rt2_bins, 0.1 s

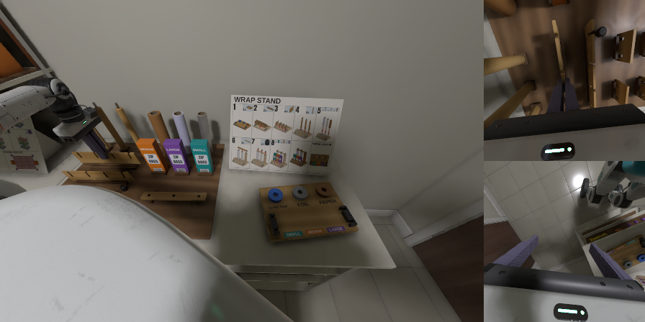R 340 -389 311, 0 0 -100, 0 100 0, 128. L 224 767 83, 1 0 -100, -84 -54 -1, 5. Base. Head 34 45. Camera 137 46 525, 59 39 -71, 56 -83 0

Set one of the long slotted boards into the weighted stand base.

0 128 128 128 128 128 128 0 132 126 144 128 128 128 255 128 128 128 128 128
